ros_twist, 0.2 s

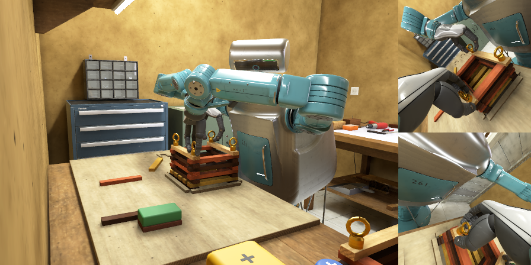R 368 7 141, 0 0 -100, -56 83 0, 31, tips 14 26 124, 21 72 125, 4 71 125. L 502 152 140, 0 1 -100, 19 98 1, 29, tips 16 -26 124, 21 -69 125, 4 -71 125. Base. Camera 878 891 338, -46 -87 -18, -89 46 1

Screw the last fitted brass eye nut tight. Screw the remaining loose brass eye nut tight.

right_twist: {linear: {x: -0.005, y: 0.009, z: 0.001}, angular: {x: 0.01, y: 0.02, z: 0.99}}
right_gripper: {position: 0.025}
right_thumb: {thumb_x: 0.004, thumb_y: -0.012, thumb_z: 0.000}
right_index: {index_x: 0.001, index_y: 0.027, index_z: -0.002}
right_middle: {middle_x: 0.000, middle_y: 0.032, middle_z: -0.001}
left_twist: {linear: {x: -0.005, y: -0.012, z: -0.003}, angular: {x: -0.01, y: 0.02, z: 1.07}}
left_gripper: {position: 0.017}
left_thumb: {thumb_x: -0.001, thumb_y: 0.006, thumb_z: -0.001}
left_index: {index_x: -0.001, index_y: 0.021, index_z: 0.001}
left_middle: {middle_x: -0.001, middle_y: -0.031, middle_z: 0.000}
cmd_vel: {linear: {x: 0.000, y: 0.000}, angular: {z: 0.00}}
